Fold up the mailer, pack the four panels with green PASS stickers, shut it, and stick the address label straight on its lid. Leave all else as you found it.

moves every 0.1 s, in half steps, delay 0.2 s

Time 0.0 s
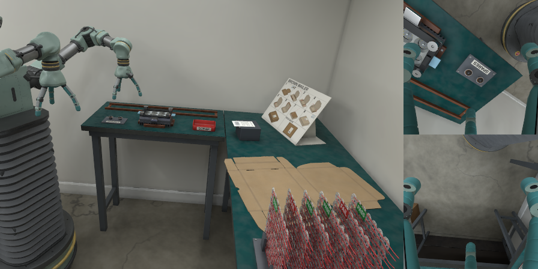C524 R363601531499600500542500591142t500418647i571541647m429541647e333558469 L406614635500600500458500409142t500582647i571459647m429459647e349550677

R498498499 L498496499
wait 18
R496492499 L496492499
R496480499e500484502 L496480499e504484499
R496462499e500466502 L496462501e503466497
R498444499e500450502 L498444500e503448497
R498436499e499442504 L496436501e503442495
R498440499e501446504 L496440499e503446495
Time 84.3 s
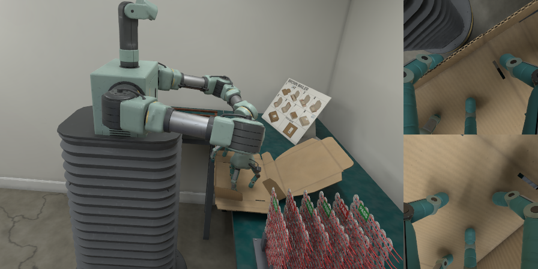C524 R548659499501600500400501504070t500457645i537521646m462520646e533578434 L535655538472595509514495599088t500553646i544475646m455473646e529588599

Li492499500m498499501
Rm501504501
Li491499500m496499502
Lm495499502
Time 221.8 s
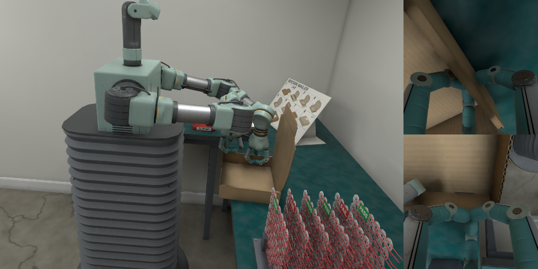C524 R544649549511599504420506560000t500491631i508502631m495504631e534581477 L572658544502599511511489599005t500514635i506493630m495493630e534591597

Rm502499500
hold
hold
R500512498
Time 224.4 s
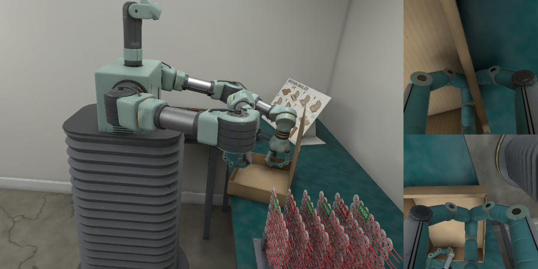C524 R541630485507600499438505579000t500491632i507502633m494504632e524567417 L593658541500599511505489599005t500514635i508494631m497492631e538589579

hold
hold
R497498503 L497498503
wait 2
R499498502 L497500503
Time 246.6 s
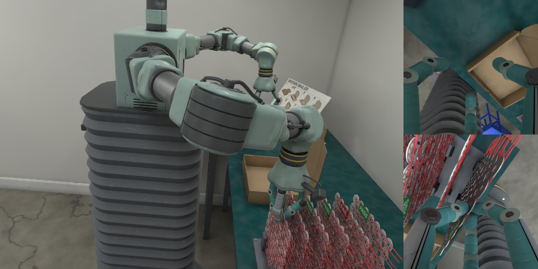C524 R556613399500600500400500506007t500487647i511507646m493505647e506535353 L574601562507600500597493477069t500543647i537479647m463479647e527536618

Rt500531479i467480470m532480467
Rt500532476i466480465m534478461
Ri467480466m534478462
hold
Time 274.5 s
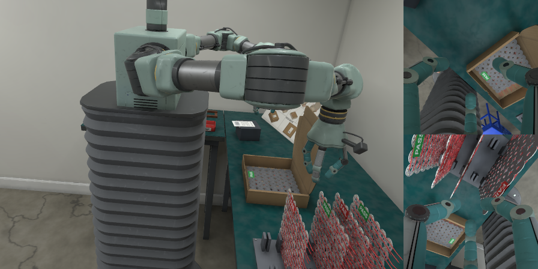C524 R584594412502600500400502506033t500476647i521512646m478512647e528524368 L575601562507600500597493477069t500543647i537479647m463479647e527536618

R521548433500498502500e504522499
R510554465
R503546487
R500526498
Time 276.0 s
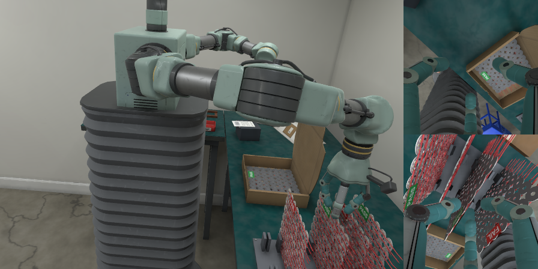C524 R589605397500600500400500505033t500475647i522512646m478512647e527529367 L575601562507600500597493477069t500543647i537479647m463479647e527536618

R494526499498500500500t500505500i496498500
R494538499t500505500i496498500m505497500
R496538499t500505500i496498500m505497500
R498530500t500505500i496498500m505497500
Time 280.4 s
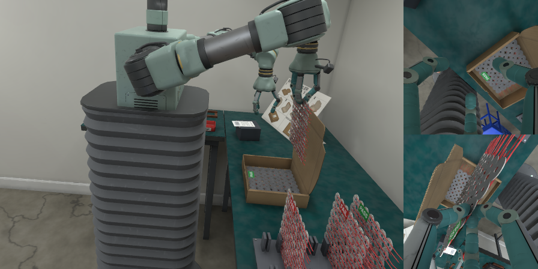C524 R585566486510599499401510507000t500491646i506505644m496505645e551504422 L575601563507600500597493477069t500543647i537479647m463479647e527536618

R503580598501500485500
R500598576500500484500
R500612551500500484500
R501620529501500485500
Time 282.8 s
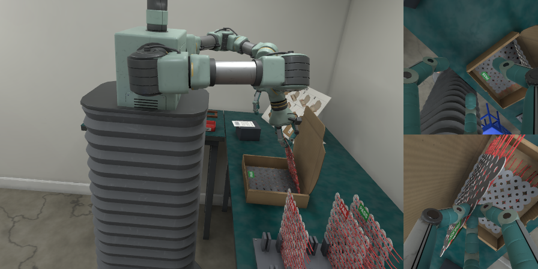C524 R590616508534594497406534507000t500491646i506505644m496505645e559535445 L575601563507600500597493477069t500543647i537479647m463479647e527536618

Rt500501500i499500500m501500500
R493498497t500499500i501501500m499501500
R491500498t500498500i502501500m498501500
R484504500t500497499i503501499m498501499
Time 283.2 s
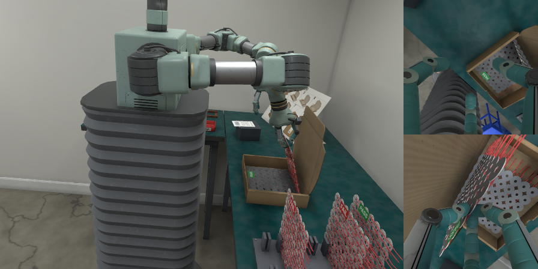C524 R589616508534594497406534507003t500489647i507507645m494507646e559535444 L574601562507600500597493477069t500543647i537479647m463479647e527536618

R473510500t500492499i507503500m492504499
R465514500t500482499i515507501m483507500
R465518500t500477501i522511502m477511501
R467520500t500474501i525513501m474513501
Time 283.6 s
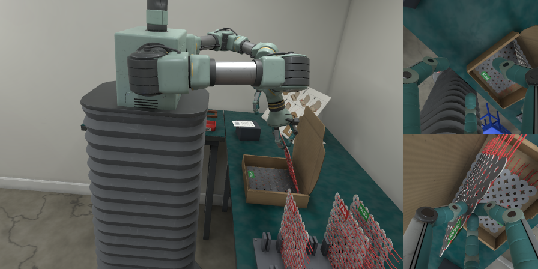C524 R586617508534594497406534507019t500480646i514510645m487510645e559536445 L575601563507600500597493477069t500543647i537479647m463479647e527536618

R469520499t500474501i526514501m474514501
R469520499t500478500i523512500m478512500
R471520499
R471524499500500502500
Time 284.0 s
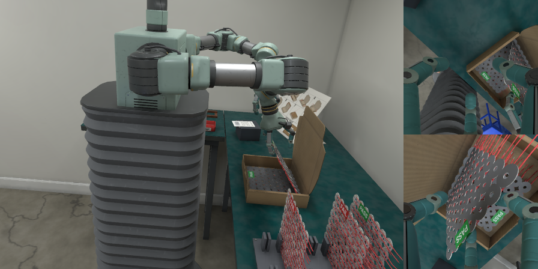C524 R581621509534594497406534507086t500448647i543526647m457526647e559538445 L574601563507600500597493477069t500543647i537479647m463479647e527536618

R473524500501500504500
R473526500501500506500
R475526500499500506500
R475528500500500508500
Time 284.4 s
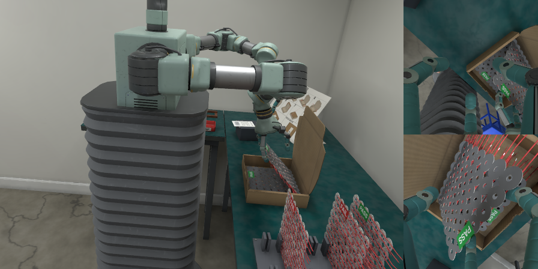C524 R576626509532595497406532507100t500442647i551529647m450529647e559542446 L575601563507600500597493477069t500543647i537479647m463479647e527536618

R477528499500500508500
R481528498502500508500
R483528498502500508500
R483530498502500510500
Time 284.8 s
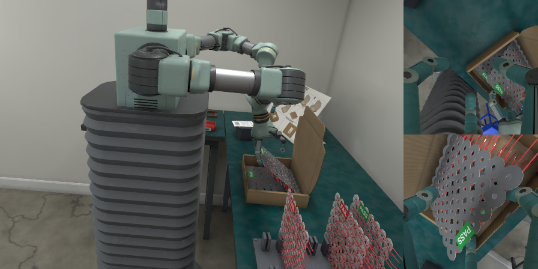C524 R572631509528596497404528507101t500442647i551530647m450529647e559546447 L575601563507600500597493477069t500543647i537479647m463479647e527536618

R485530499500500510500
R485530499500500510500
R489528498500500510500
R487530499501500512500
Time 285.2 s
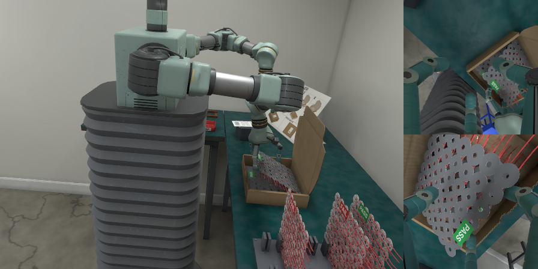C524 R570637509522598498403522507101t500442647i551530647m450530647e558551446 L575601562507600500597493477069t500543647i537479647m463479647e527536618

R489530498501500512500
R491528498501500512500
R493524497502500510500m499499500
R493522497502500510500
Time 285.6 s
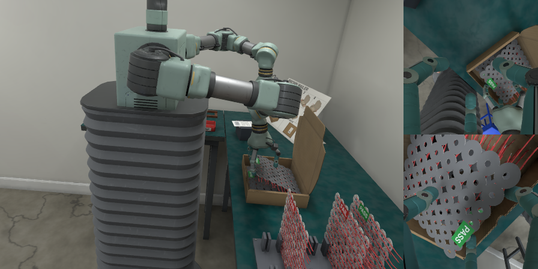C524 R568643510515599498401515507101t500442647i551530647m450530647e557556446 L575601563507600500597493477069t500543647i537479647m463479647e527536618

R493522497502500510500
R493522497500500510500
R491520498500500508500m500498500
R489518498
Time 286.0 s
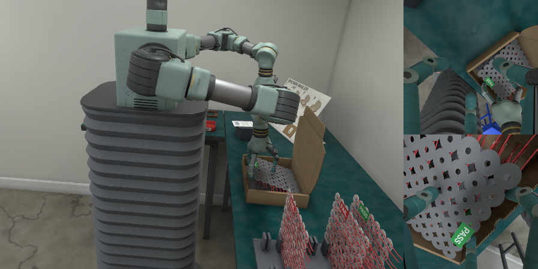C524 R567647510508600499401508507102t500442647i551530647m449530647e557560446 L574601562507600500597493477069t500543647i537479647m463479647e527536618

R489514498500500502500
R489512498500500502500
R489508498
R487498499i499499500m501499500
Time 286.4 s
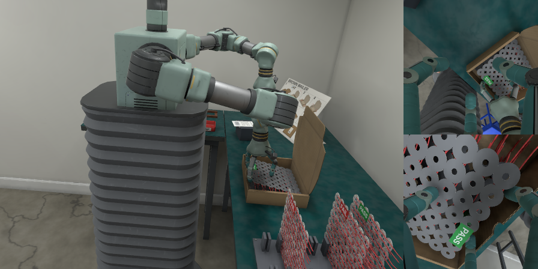C524 R566651510506600499400506507101t500442647i552530647m449529647e556563446 L575601563507600500597493477069t500543647i537479647m463479647e527536618

R487484499
R490464500i498500500
R492450500
R496446499m500501500
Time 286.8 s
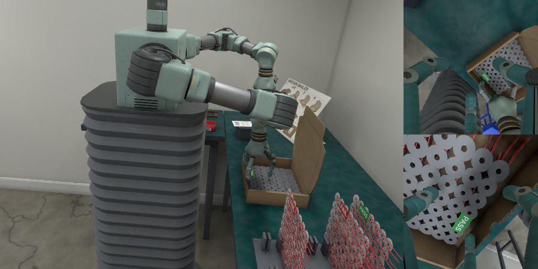C524 R564649510505600499400505507099t500442647i551528647m450528647e556562446 L575601562507600500597493477069t500543647i537479647m463479647e527536618

R497454497
R498470499m500501500
hold
hold
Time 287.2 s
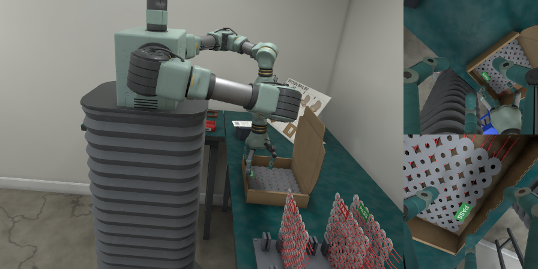C524 R564641510506600499400506507099t500442647i550529647m450528647e557556445 L574601563507600500597493477069t500543647i537479647m463479647e527536618

R498498499
hold
R497494497t500504500i496498500m504498500
R501476494t500512500i490494500m511494500
R504450489i490494500
R508416480t500508500i490494500m510494500
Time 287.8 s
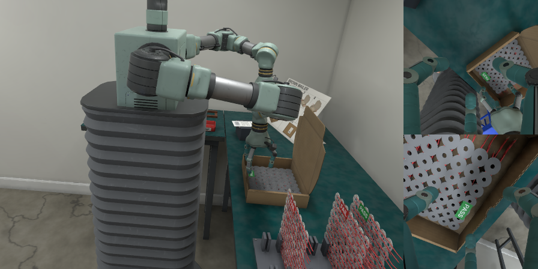C524 R564641510505600499400505507095t500444647i548528647m452528647e558555445 L575601563507600500597493477069t500543647i537479647m463479647e527536618

R511392467t500508500i490494500m510494500
R512382448t500511500i490494500m510494500
R512384431t500512500i490494500m510494500
R510398413t500512500i490494500m511494500
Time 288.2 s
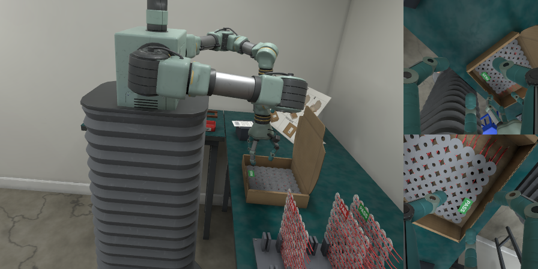C524 R565627506506600499400506507067t500457647i536521647m465520647e559543438 L575601563507600500597493477069t500543647i537479647m463479647e527536618

R509408401t500509500m506496500
R507422389t500510497i488493496m512493496
R503428384t500503500i497499500m503498500
R504438378t500507498i492495497m509495497
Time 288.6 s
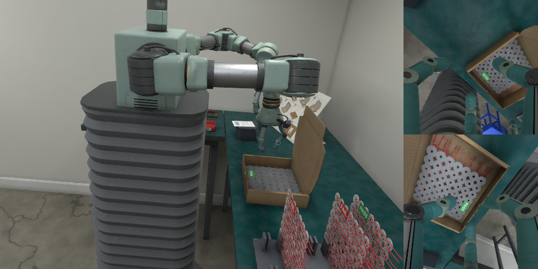C524 R568609491506600499400506507041t500471647i525514647m476514647e558530421 L575601562507600500597493477069t500543647i537479647m463479647e527536618

R504444378t500517493i481489490m519489490
R509452374t500502500i497498500m503499500
R511458374t500494503i507504504m492505504
R521468372
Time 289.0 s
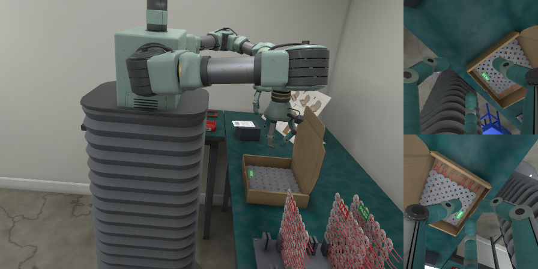C524 R569598470506600500400506507010t500484642i510506641m490505641e551523401 L575601562507600500597493477069t500543647i537479647m463479647e527536618

R529476372
R544488374
R558494379499500502500
R569500385e470500460
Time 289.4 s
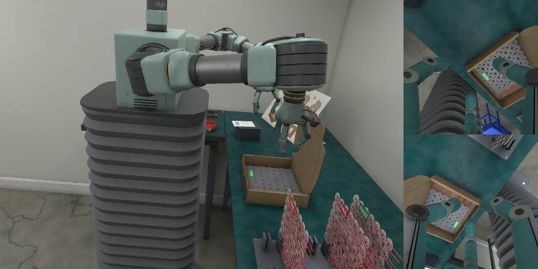C524 R573593448505600500400505507033t500475647i521512647m479512647e540520383 L574601562507600500597493477069t500543647i537479647m463479647e527536618

R575500390
R580502395500498502500
R582502396
R584504396501498504500
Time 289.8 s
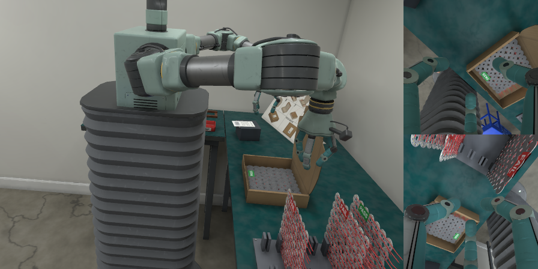C524 R585593428504600500400504507034t500475647i521512647m479513647e535520377 L575601562507600500597493477069t500543647i537479647m463479647e527536618

R585504398
R585508400499498504500
R585514406
R570530424499498502500
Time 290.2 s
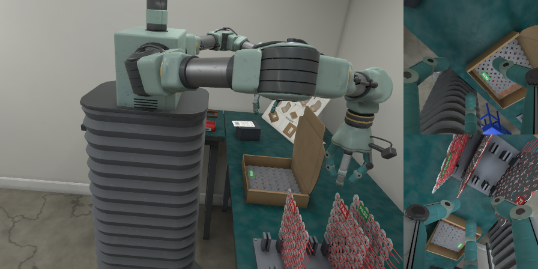C524 R600594410501600501400501506034t500475647i521512647m479513647e537523378 L575601562507600500597493477069t500543647i537479647m463479647e527536618

R549546447
R524552472
R507544488
R497526497
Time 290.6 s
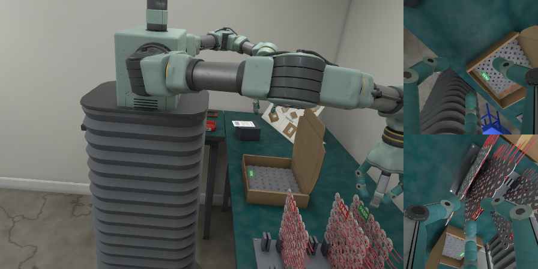C524 R612601397499600500400499505034t500475647i521512647m479513647e543530385 L575601562507600500597493477069t500543647i537479647m463479647e527536618

hold
hold
hold
hold
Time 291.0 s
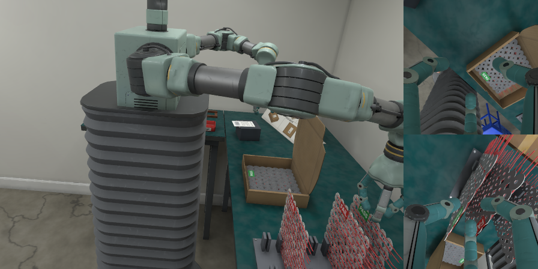C524 R612606396500600500400500505034t500475647i521512647m479513647e544532385 L574600562507600500597493477069t500543647i537479647m463479647e527536618

hold
hold
R497498503
hold
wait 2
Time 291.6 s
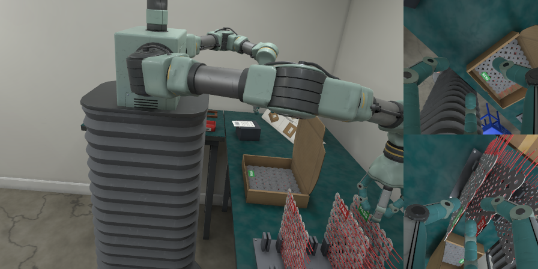C524 R613606396500600500400500505034t500475647i521512647m479513647e544532385 L575601562507600500597493477069t500543647i537479647m463479647e527536618

R501510496t500505500i496498500m504498500
R504524493m504497500
R504536493t500505500i495497500m505497500
R501538498t500505500i495497500m505497500
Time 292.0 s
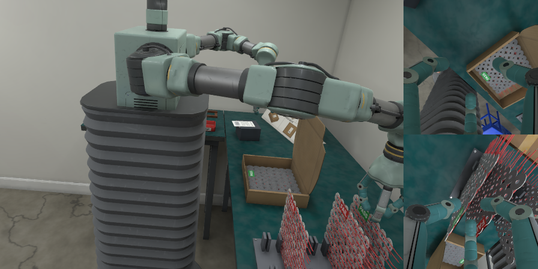C524 R613607396500600500400500505028t500478647i519511647m481511647e544533386 L574601562507600500597493477069t500543647i537479647m463479647e527536618

R500528500t500505500i495497500m505497500
R500516500t500505500i495497500m505497500
Rt500505500i501499500m505496500
R500502500t500505500i502499499m505495499
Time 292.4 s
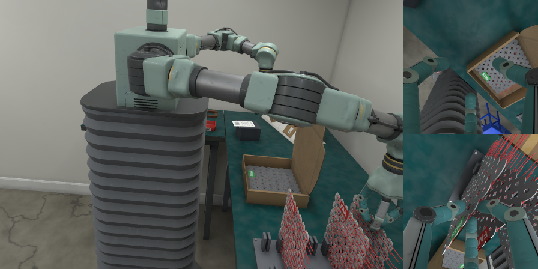C524 R614613395499600500400499505018t500484647i514510647m486510647e545537387 L574601562507600500597493477069t500543647i537479647m463479647e527536618

R502500500t500505500i502499499m506494499
Rt500505500m506494499
Rt500505500m506493499
Rt500505500m506492498
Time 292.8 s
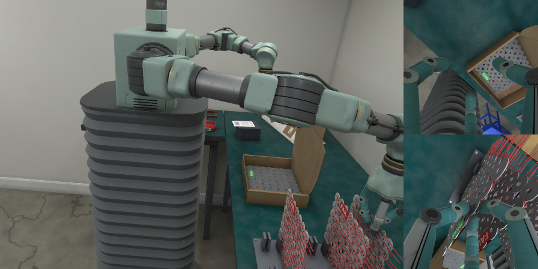C524 R614613396499600500400499505013t500490647i516511647m489510648e546537388 L574601562507600500597493477069t500543647i537479647m463479647e527536618

Rt500503498i496496498m507492495
Rt500513492i482488490m520484485
Rt500523482i469480476m533476469
Rt500529476i465477467m536473460
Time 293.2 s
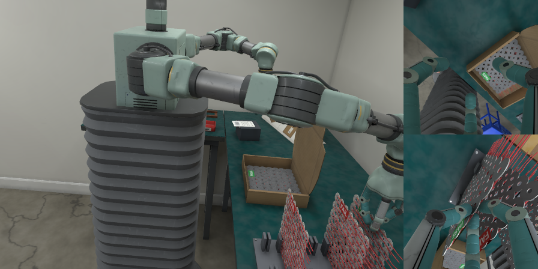C524 R614614396499600500400499505006t500494646i513510646m494510647e546538388 L574601562507600500597493477069t500543647i537479647m463479647e527536618

Ri471478471m531473464
Rt500528477i472477472
R501494496500498498500i470478470m530472465
hold
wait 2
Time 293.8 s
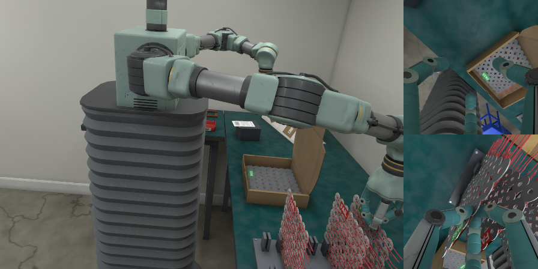C524 R614614396499600500400499505001t500496644i508510643m498509645e546538388 L574601562507600500597493477069t500543647i537479647m463479647e527536618

R501478496
R501462496
R501434496
R500406500t501529477m530471465
R499378502
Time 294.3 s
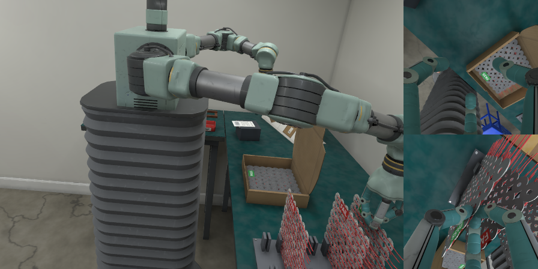C524 R614612395499600500400499505001t500496645i507509643m497509645e545536387 L575601562507600500597493477069t500543647i537479647m463479647e527536618

R495370503
R496364501
R496362499t501529477m529471466
R496362499
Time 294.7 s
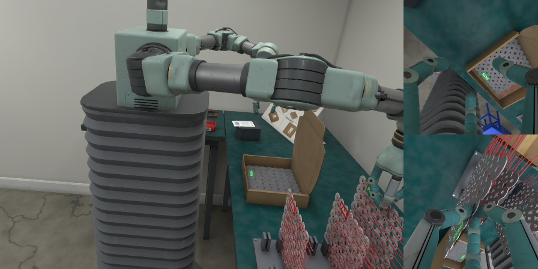C524 R614592395500600500400500505000t500495645i507508643m497508645e544523387 L574600562507600500597493477069t500543647i537479647m463479647e527536618

R492366502
R476382522
R453402546t501529477i471479471m528470466
R425438565500500500500t501529476
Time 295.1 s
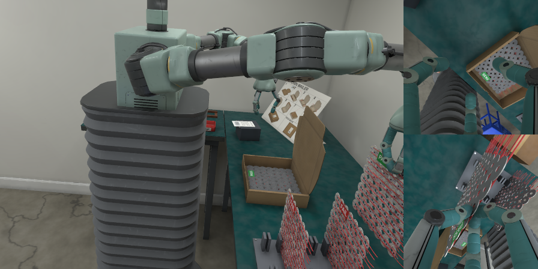C524 R614569396500600500400500505000t500495645i507508643m497508645e542511391 L575601562507600500597493477069t500543647i537479647m463479647e527536618

R406470574t501530476
R395492576t502530476
R393498579t502530476m528470467
R401498587t502530476
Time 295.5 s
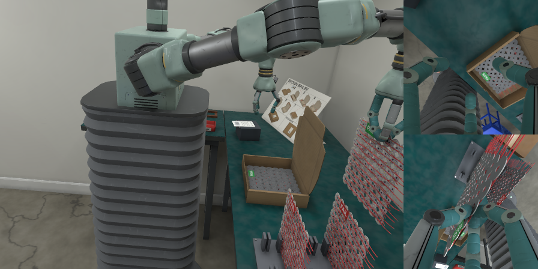C524 R602559407500600500400501505000t500495645i507508643m497508645e533503383 L574601562507600500597493477069t500543647i537479647m463479647e527536618

R414500598t502530476m527470467
R437500616502502500500t502530476
R458500625501502498500t502530476
R478502633501502498500t502530475
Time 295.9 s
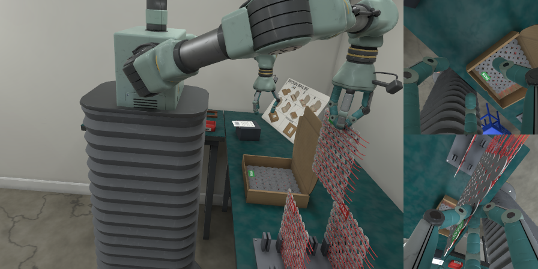C524 R586559422501600500400501505000t500494645i507508643m497508645e530502380 L574600562507600500597493477069t500543647i537479647m463479647e527536618

R489502634501502496500t502530475e552490580
R497502634501502496500t502531475m526469467
R501502633501502494500t502531475
R502504631501502494500t502531475m526469468
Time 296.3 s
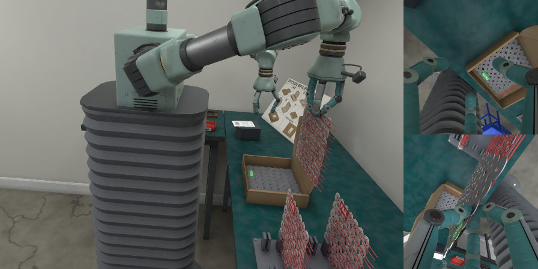C524 R582560446503600500400503506000t500494645i507508643m497507645e538500392 L575601562507600500597493477069t500543647i537479647m463479647e527536618

R504506631500500492500t502531475
R506514628502500491500t502531475
R508522628502500491500t502531475
R509536623502500489500t503531475
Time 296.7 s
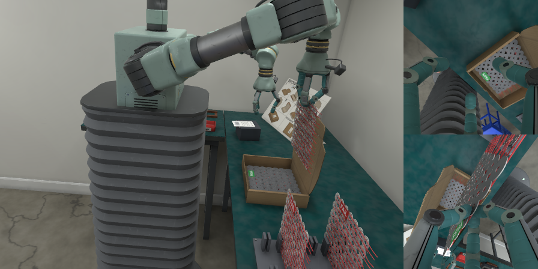C524 R584561469507600499400507507000t500494645i507507643m497507646e546500410 L575601563507600500597493477069t500543647i537479647m463479647e527536618

R508546619500500490500t503531475m525469469
R506560612499500488500t503531475
R502572604501500485500t503531475
R501590584501500485500t503531474
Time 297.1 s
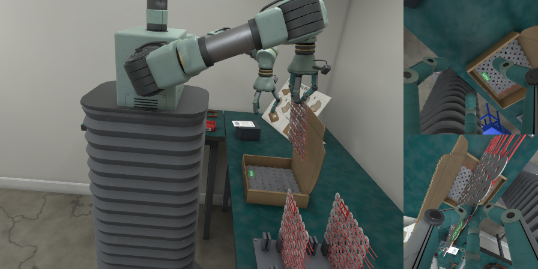C524 R586568492512599499401512507000t500494645i507507643m497507646e552504429 L575601563507600500597493477069t500543647i537479647m463479647e527536618

R498606562500500484500t503531474
R501620537501500485500t503531474m524469469
R501624520501500485500t503531474
R504608507501500487500t503531474m524468470
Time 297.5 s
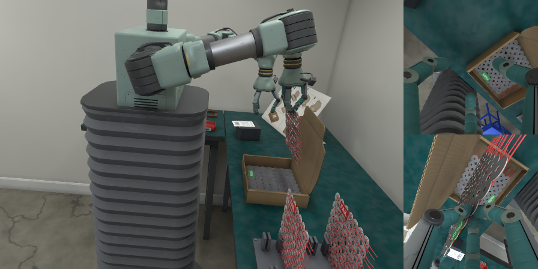C524 R587585506520598498402521507000t500494645i507507643m497507646e556515441 L574601563507600500597493477069t500543647i537479647m463479647e527536618

R507588503501500487500t503532474
R506566499499500488500t503532474
R505554497500500490500t503532474
R501542498500500490500t503532474m523468470
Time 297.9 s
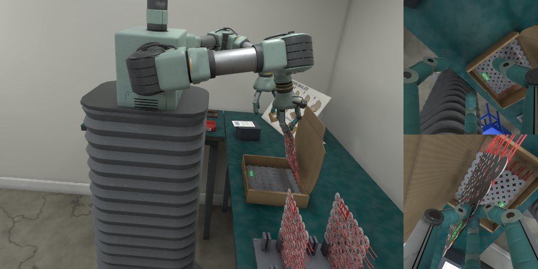C524 R589603508528596498404528507000t500494645i507507643m497507646e558526444 L575601562507600500597493477069t500543647i537479647m463479647e527536618

R501534498t503532474
R500524498501500494500t503532474
R501518496t503532474m523468471
R499510496499500496500t504532474
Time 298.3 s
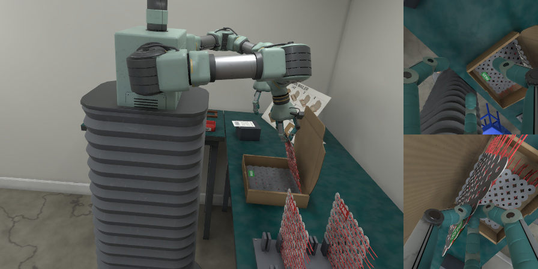C524 R590612508533595498406533507000t500494645i506507643m497507646e559531445 L574601563507600500597493477069t500543647i537479647m463479647e527536618

Rt504532473m522468471
Rt504532473
Rt504532473
Rt504532473
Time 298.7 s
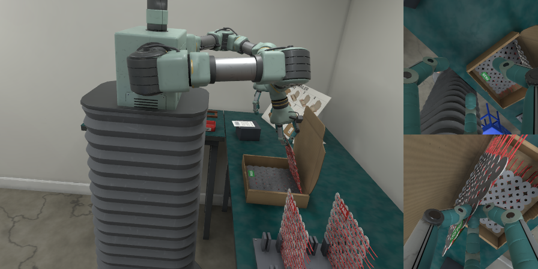C524 R590614508534594498406534507000t500494645i506507643m497507646e559532445 L575601562507600500597493477069t500543647i537479647m463479647e527536618

Rt504532473
Rt504532473m521467472
Rt504532473
R499496494t504532473
Rt504532473
Rt504532473
Rt504533473m521467473
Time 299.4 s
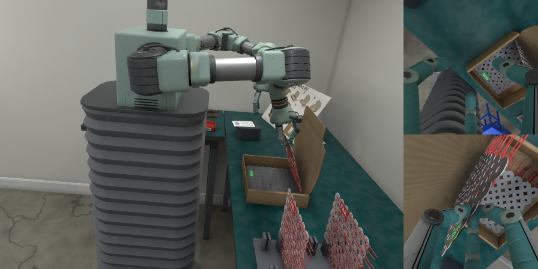C524 R590614508534594498406534507000t500494645i506507643m496507646e559532445 L575601563507600500597493477069t500543647i537479647m463479647e527536618

Rt504533473
Rt504533473m520467473
R496498499t502520487i483488487m515480486
R492498500t500502499i499498499m502498499
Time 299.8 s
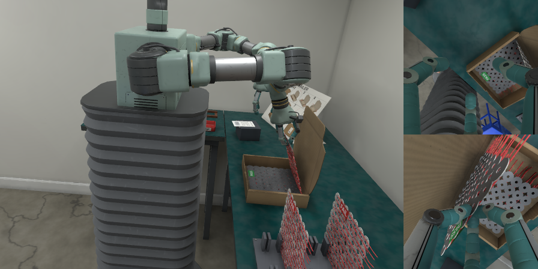C524 R590614508534594498406534507000t500494645i506507643m496507646e559532445 L575601562507600500597493477069t500543647i537479647m463479647e527536618

R489500498t500499500i502500500m499501500
R485500499t500498499i503501500m498501499
R483502498t500498499i503501500m498501499
R475508500t500493500i508503501m492504500
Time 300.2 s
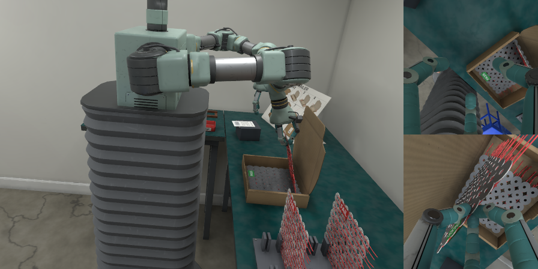C524 R590614508534594498406534507004t500491646i507509643m494508647e559532445 L575601563507600500597493477069t500543647i537479647m463479647e527536618

R469512499t500481500i519508502m482507500
R465516500t500475501i525511503m477510501
R467518500t500473500i527513502m475512500
R469518499t500474500i526513501m475513500
